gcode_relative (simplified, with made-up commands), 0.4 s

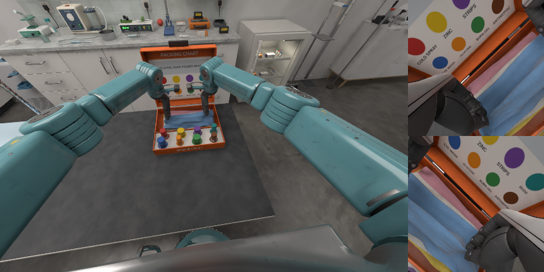R 648 -90 73, -34 -1 -94, 94 0 -34, 0, tips 15 37 124, 21 50 125, 6 48 125. L 651 95 71, -34 0 -94, -94 0 34, 0, tips 16 -33 125, 21 -46 124, 6 -43 124. Base. Head -8 52. Camera 155 -10 522, 61 -9 -79, -14 -99 0

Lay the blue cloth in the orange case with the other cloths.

T1 G91 G1 X0.1 Y0.7 Z-1.8
T2 G91 G1 X0.0 Y-0.3 Z-1.6 A0.0 B0.0 C0.0 S0.3
